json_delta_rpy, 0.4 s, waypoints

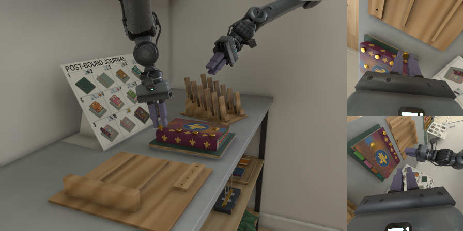R 337 -145 1061, 30 79 -54, 16 52 84, 13. L 424 77 923, -19 -1 -98, 96 22 -18, 17. Base. Camera 23 872 1220, 39 -87 -29, -91 -41 -1

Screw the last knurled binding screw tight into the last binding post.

{"right": {"position": {"x": -0.1, "y": -0.1, "z": 0.3}}, "left": {"position": {"x": 22.3, "y": -62.2, "z": 4.9}, "rotation": {"roll": 0.8, "pitch": -9.8, "yaw": 29.0}, "grip": 0.11}, "base": {"forward": -0.1, "left": -0.1, "turn_left": 0.0}}
